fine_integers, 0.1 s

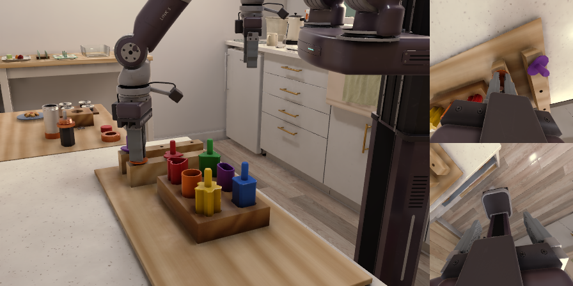R 284 -98 241, 0 0 -100, 0 -100 0, 94. L 560 247 83, 0 0 -100, -13 -99 0, 12. Base. Camera 406 1091 397, -2 -95 -32, -100 2 1
28405,-9836,24061,31401,3,-31,9400,56005,24666,8284,31306,-2090,4,1192,0,0,0

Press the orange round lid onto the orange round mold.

28387,-9823,24065,31407,2,-12,9400,55907,24712,8470,31311,-2088,34,17,7,4,-1
